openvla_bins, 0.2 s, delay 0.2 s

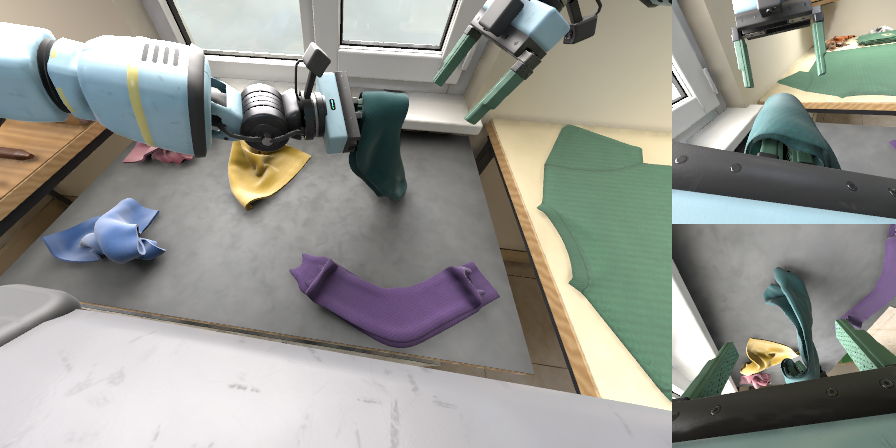R 203 -216 375, -43 55 71, 18 83 -53, 110. L 94 -190 375, 97 -16 18, 18 97 -14, 4. Base. Head 9 57. Camera 589, 0 -54 -84

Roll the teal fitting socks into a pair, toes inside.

128 128 128 128 128 128 255 129 125 125 101 130 121 1 128 128 128 128 128
